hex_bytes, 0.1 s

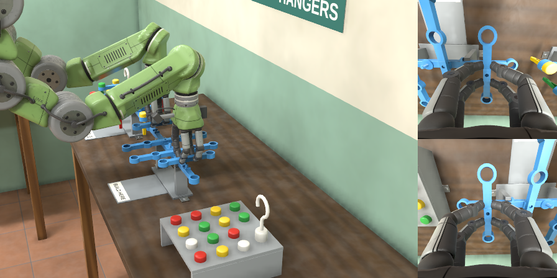R -58 622 1259, 0 100 0, -39 0 92, 6, tips 19 -10 144, 18 12 145, -18 12 145, -18 -11 145. L -157 622 1500, 0 100 0, -39 0 92, 6, tips 19 10 144, 18 -12 145, -18 -12 145, -18 11 145. Base. Camera 1584, 0 41 91, 100 0 0

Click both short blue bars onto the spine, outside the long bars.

8048018138008037F2FFF80080080080080080080080080080080080081080180581E7F6800FFF800800800800800800800800800800800800800800800
